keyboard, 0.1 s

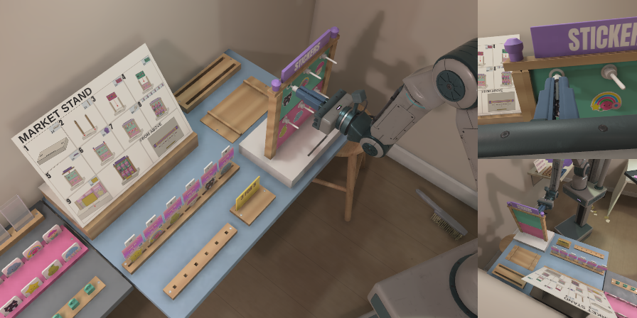R 164 918 832, -76 0 65, 65 0 76, 4. Base. Camera 1218, 0 83 57, 100 -1 0

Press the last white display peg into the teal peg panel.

> a2 f1 w1 x4
